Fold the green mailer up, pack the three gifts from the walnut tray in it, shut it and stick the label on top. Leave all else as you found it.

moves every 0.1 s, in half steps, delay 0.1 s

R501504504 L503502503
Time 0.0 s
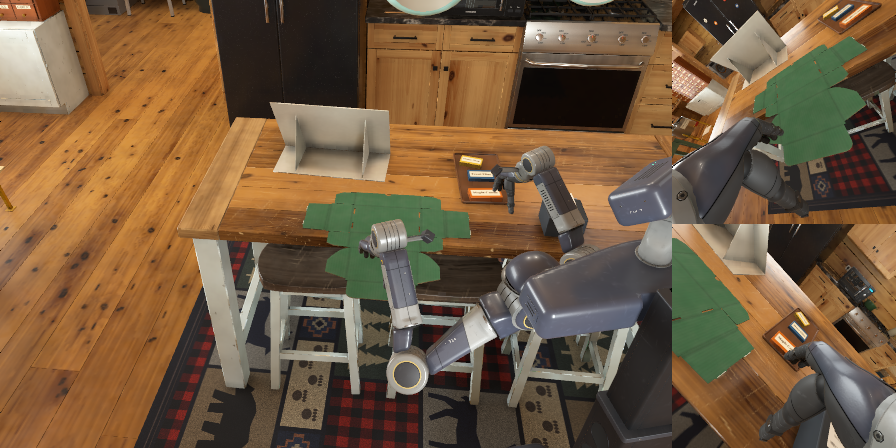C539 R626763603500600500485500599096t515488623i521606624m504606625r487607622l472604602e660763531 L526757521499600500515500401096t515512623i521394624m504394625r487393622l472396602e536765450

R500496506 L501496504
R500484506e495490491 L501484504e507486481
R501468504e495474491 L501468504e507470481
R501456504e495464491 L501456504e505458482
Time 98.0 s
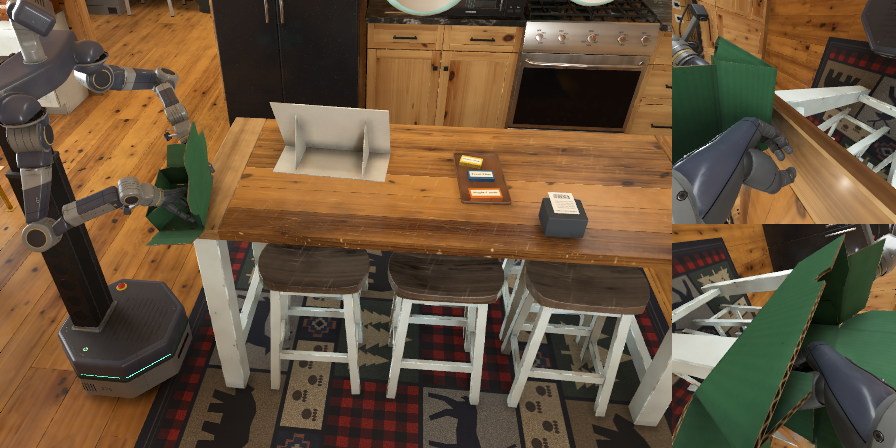C539 R377789622566574486518502598025t518535626i520553621m504598625r489603621l474600605e272775583 L382786681565575511521469593015t515468625i524437626m506440625r490460566l479461560e329738771

Rt502528489m500502500r496491501 Lt500495500i500505500m500505500
Rr496487501 Lt500495500i500506500m500505500
Rt501528489m501503500r495486501l499501500 Lt500495500i500506500m500505500
Rt500528489m503503500r496489501 Lt500495500i500506500m500505500
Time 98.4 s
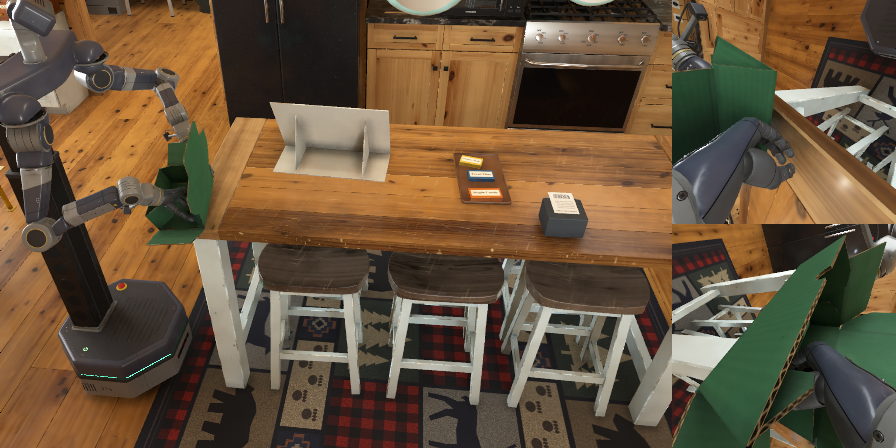C539 R377789623566574487518502598025t518535626i520553621m503598625r487596622l473599605e273775583 L382786681565575511520469593002t515462625i524444626m506446626r490460566l479461560e330738771

Rm504504500r497496501l499502499 Lt500498499i499502499m500501499
Lt501486495i498507497m500507497r500500498l500500499
Lt503472487i496514494m499514493r500500497l500500497
Lt506460476i495521490m498520488
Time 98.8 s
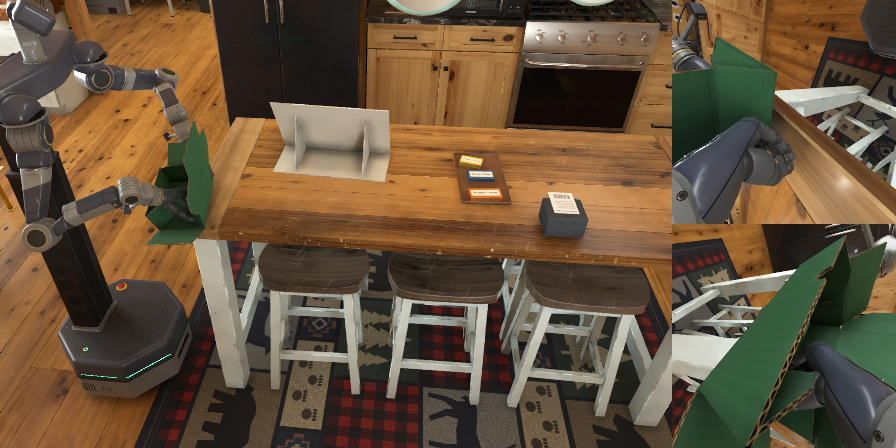C539 R377789623566574487518502598025t518535626i520553621m503598625r486592622l472599605e272775583 L382786681565575511520469593000t515458624i523448625m506449625r490460566l479461560e330738771

Rt503528489m501500500r501509499l501500500 Lt504469483i496516492m498515491r500500497l501500497
Rt502528489m502500500r502514498 Lt503479489i498512494m499509494r500500497l501499497
Rr503518497 Lt501489494i499508497m499504497
Rt501528489m503500501r502517496 Lt499499499i499503500m498500500r500500497l500500498
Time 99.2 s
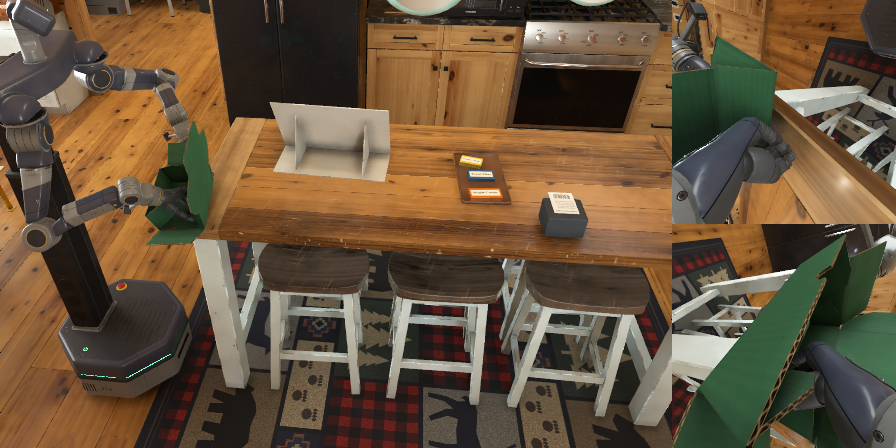C539 R377789622566574487518502598025t518535626i520553621m503598625r489600621l473599605e272775583 L382786681565575511520469593000t517453623i526449625m508452624r491460562l480460555e330738771

Rt500528489m503501501r500509497l499500500 Lt498502500i498501500m497498501r499500497l500500498
Rt499528489m503501502r498497501l498500500
Lt499500499r499499499l500499499
Lr500498500l500500501
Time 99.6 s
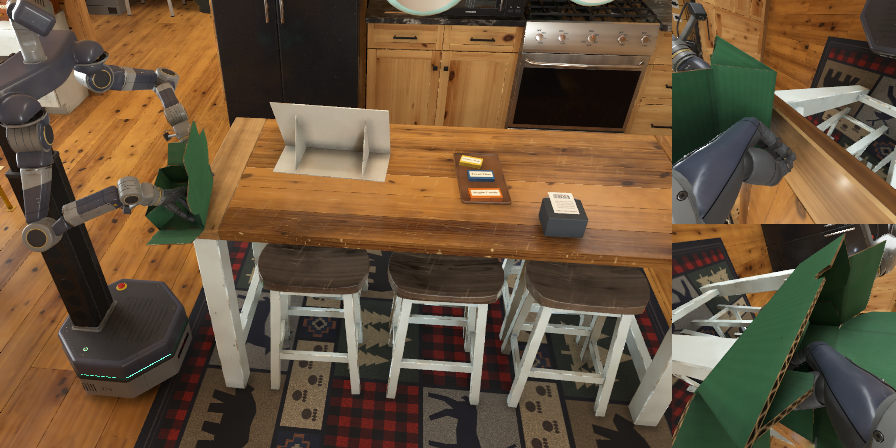C539 R377789623566574487518501598025t518535626i520553621m504598625r489610619l473598606e272775583 L382787681565575511520469593000t515457623i524450625m505451625r490460559l479460553e330738771

Rt502528489m500501499r498484503l499502499 Lr500498501
Rt501528489m500502499r497481503l499504498 Lt500498499i501499500r500499501
Rm500503498r497486503l498506497 Lr500500501l500500501
Rt500528489m501503499r497500500 L499496504491498511500i501498500
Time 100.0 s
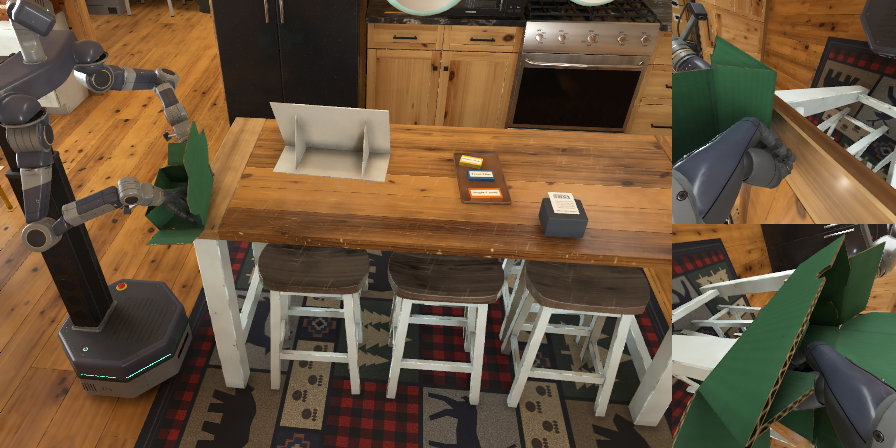C539 R377789623566574487518501598025t518535626i520553621m503598625r488594622l473598605e272775583 L382786681565575511520469593000t515458623i524451625m505451625r490458560l479460554e330738771

Rt499527490i500486492m502503500r497508499l498506497 L502490508473494530500
Rt498526490i500485491m503502501r498510498l500501499 L505486509463494539500t500498499
L505486509463496539500
Rt501525490m500496501r499504499l501496502 L504488507469498538500
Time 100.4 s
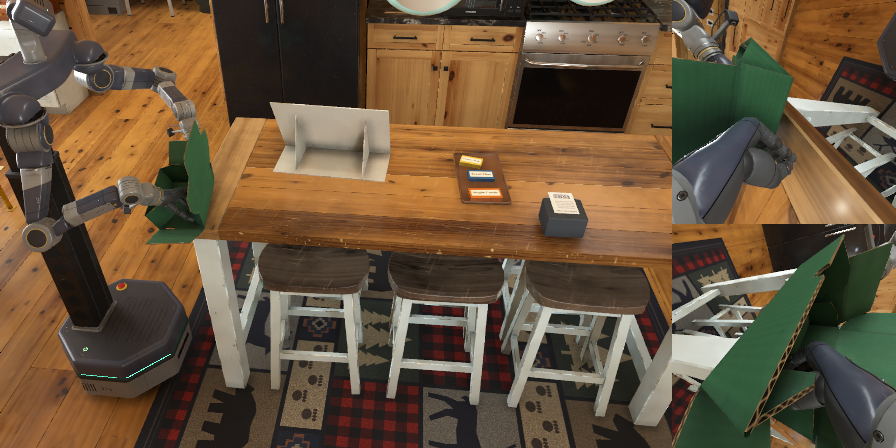C539 R377789623566574486518502598026t517536626i520553621m504601625r486600621l471603603e273775583 L381785681547588496522493597000t515458623i524451625m505450625r490459560l478460555e325739774

Rm500494502r499494501l501496502 L504490505479500535500m500500499
Rt502524491m500490502r499494501 L503494503489502534500
Rm501492501r499496501l500499501 L503496503493504535500m501501500
Rm502495500l500500501 L505498503497504540500
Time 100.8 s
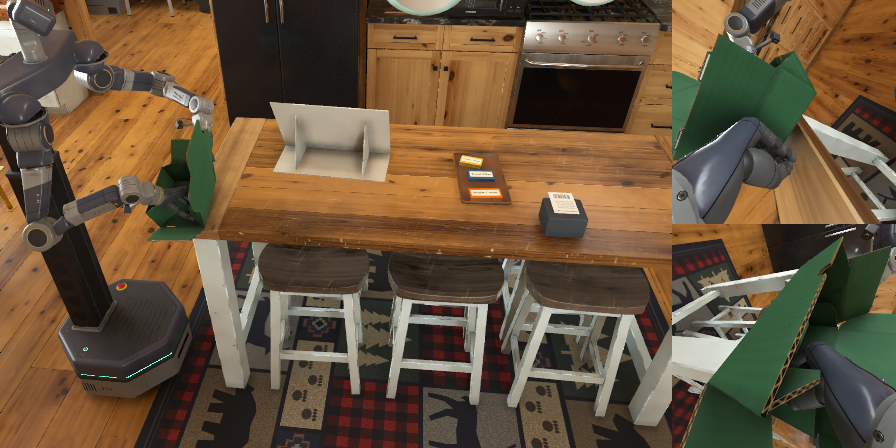C539 R377790624566574486518502598023t517537625i519554621m503597626r485597622l472599605e273775583 L381784682526595483522512597000t515458623i524451625m505450624r490459560l478460555e326741772

Rt501523491m502501499 L505504503498506544500e547488468
L502508501501506535500
L500506500506502515500
L498504499511500501500
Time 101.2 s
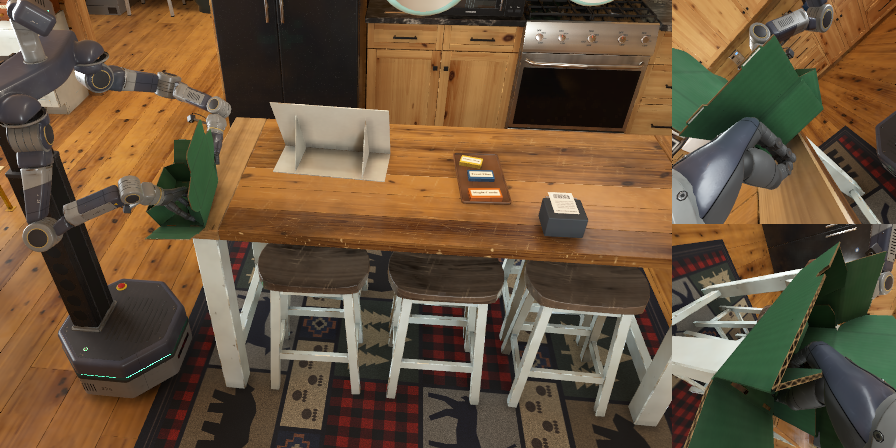C539 R377790624565574486518502598021t517537625i519554621m505593626r485597622l472597606e273775583 L381785682496598480521520596000t515459623i524451625m506451625r490459560l478460555e334739766

L498502499512500497500
L497500497
L498496499502500499500
Rt503523491m498508500l500502499 L498494501
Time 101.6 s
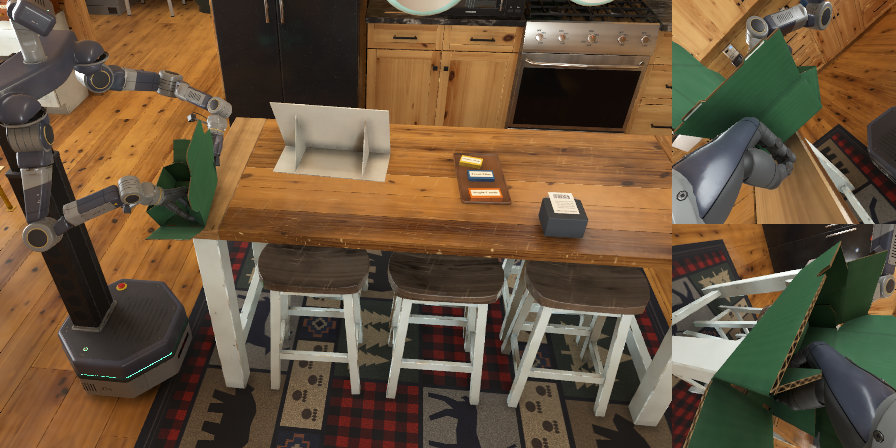C539 R377790624566574486518502598022t517537625i519554621m505594625r485597622l472597606e273775583 L381785682496599485521516597000t515459623i524451625m506451625r490459560l478460555e335738766

Rm497512499
Rm496516498
Rt502522491m498512498
Rm501499500 L500500500500500500500
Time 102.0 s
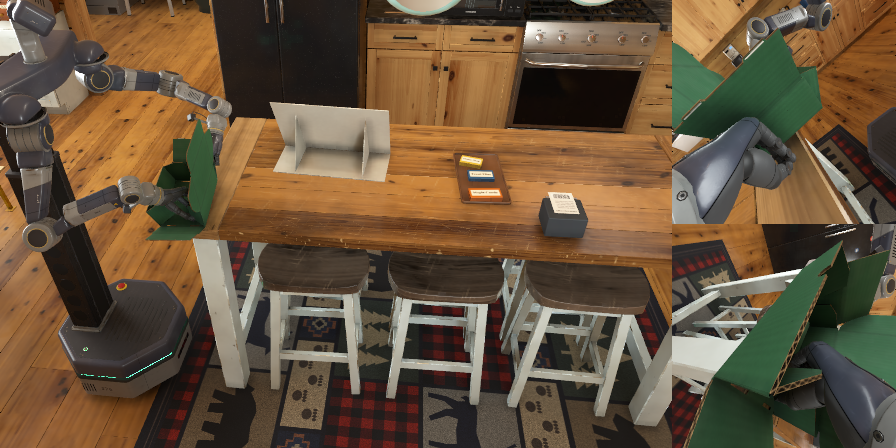C539 R377790624566574487518502598028t517537625i519554621m501607624r485597622l472597606e273775583 L381785682496599485521516597000t515459623i524451625m506451625r490459560l478460555e335737766

Rm503491501 L500500506
L502498516
L505498526
L504500530
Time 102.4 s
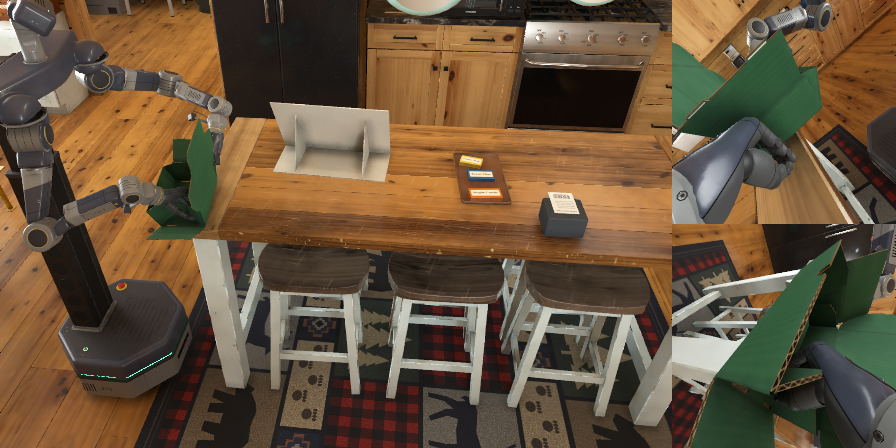C539 R377790624565575487518502598024t517538625i519553620m504601625r485597622l472597606e273775583 L381785684496599484521516596000t515459623i524451625m506451625r490459560l478460555e334738767

L504500530e493494510
L504498530e494492510
L505498534m500501499e493494510
L507500533e492496508
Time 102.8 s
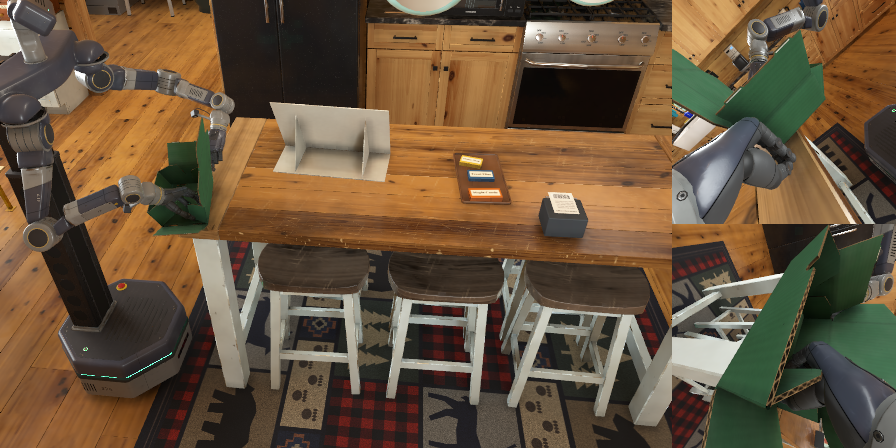C539 R377790624565575487518502598023t516539625i519553620m504600625r485597622l472597606e273775583 L382785691496599484521516596000t515459623i524451625m506451625r490459560l478460555e332737770

L508500535e492496508
L507498542e492496508
L508498550e491494511
L509496556e491492513
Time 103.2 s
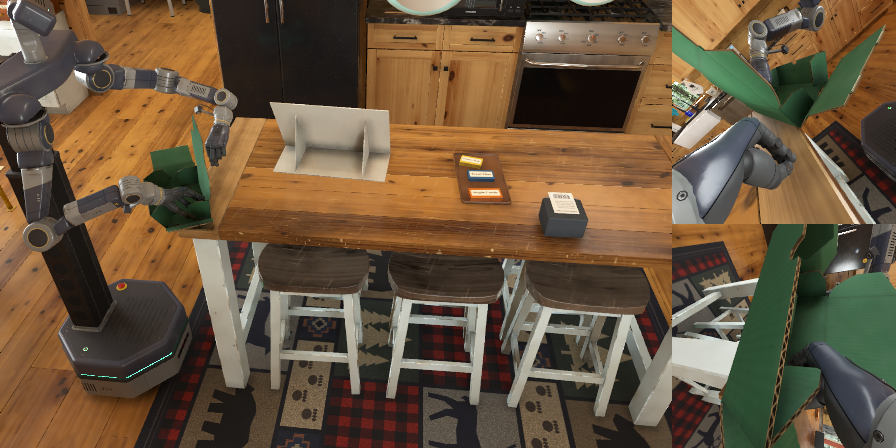C539 R377790624565575487517502598021t514540624i520550619m504600625r485597622l472597606e273775583 L384785700496599485521516596000t515459623i524451625m506451625r490459560l478460555e330736772

L512492565e491490513
L516488572e493486512
L516486581e495482512
L516484587e497480511
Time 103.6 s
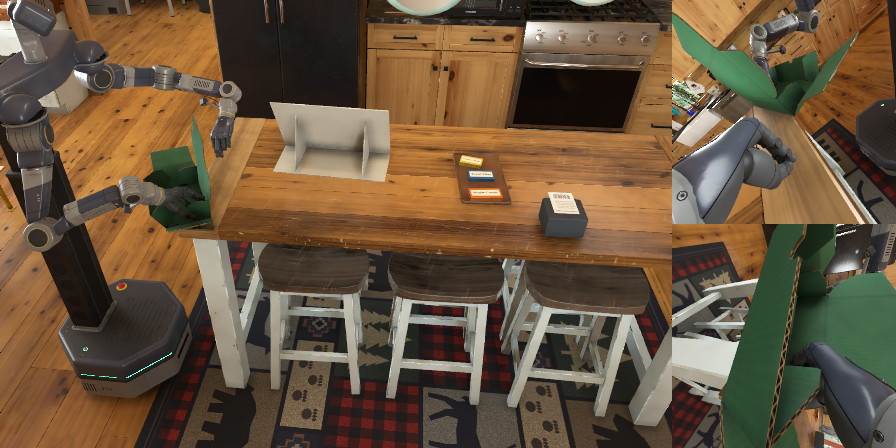C539 R377790624565575487517502599021t514540624i520550619m504600625r485597622l472597606e273775583 L388783715496599484521516596000t515459623i524451625m506451625r490459560l478460555e328733775

L512486567
L506494529
hold
hold
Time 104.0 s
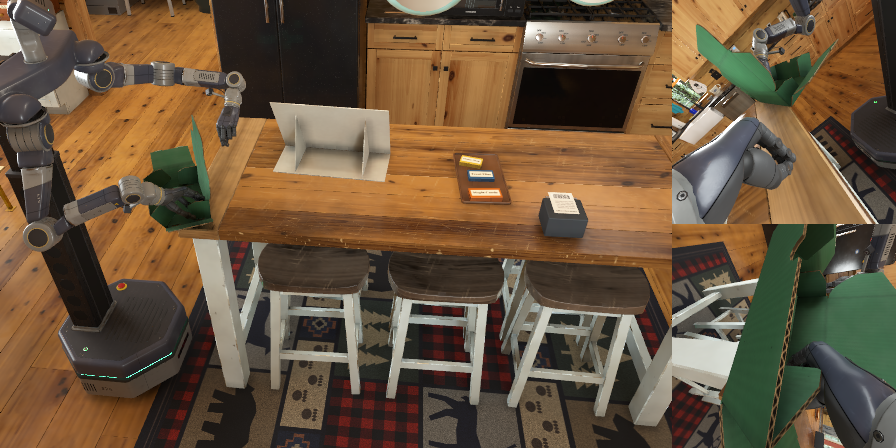C539 R377790625565575487517502599021t514540624i520550618m504600625r485597622l472597606e273775583 L390781726496599484521516596000t515459623i524451625m506451625r490459560l478460555e327731776

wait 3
L498500499
hold
hold
R498504501501500502500
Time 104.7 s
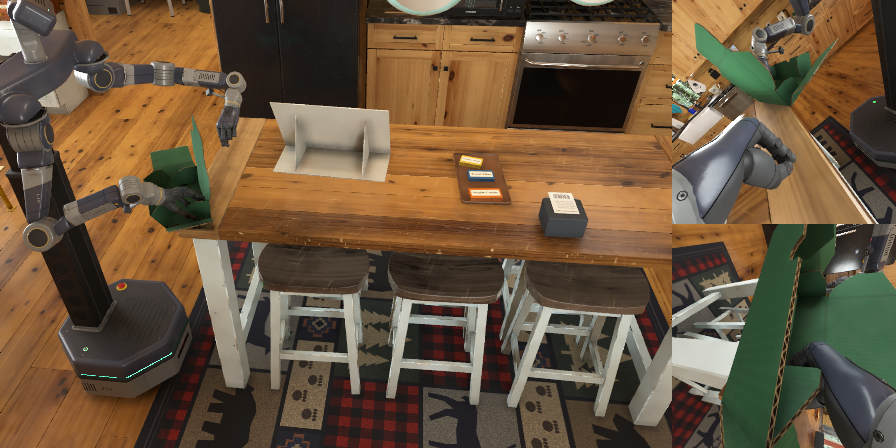C539 R377790624565575487517502599021t514540624i520550619m504600625r485597622l472597606e273775583 L390781726496599485521516597000t515459623i524451625m506451625r490459560l478460555e328731776

R504504501502500506500
R511504503503498512500
R514504506502498516500t507520492m500498501
R514504506503498518500t509519492
